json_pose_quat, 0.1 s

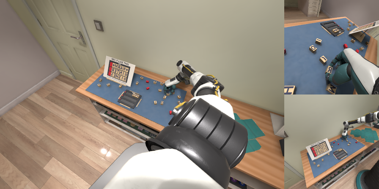R 265 -601 33, -12 17 -98, 80 60 0, 10, tips 15 28 125, 15 63 126, 6 43 74, -10 40 66, -21 39 60. Base. Head -47 52. Camera 44 -62 726, 41 -45 -79, -73 -68 0
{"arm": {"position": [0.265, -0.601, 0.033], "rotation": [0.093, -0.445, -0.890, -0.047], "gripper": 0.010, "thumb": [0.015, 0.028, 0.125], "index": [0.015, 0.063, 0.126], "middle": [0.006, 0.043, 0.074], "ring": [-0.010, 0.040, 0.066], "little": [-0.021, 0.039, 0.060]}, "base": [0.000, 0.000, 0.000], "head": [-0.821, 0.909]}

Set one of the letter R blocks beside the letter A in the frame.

{"arm": {"position": [0.265, -0.601, 0.037], "gripper": 0.000, "thumb": [0.015, 0.037, 0.122], "index": [0.016, 0.054, 0.123], "middle": [0.006, 0.043, 0.072], "ring": [-0.010, 0.040, 0.064], "little": [-0.021, 0.039, 0.058]}}
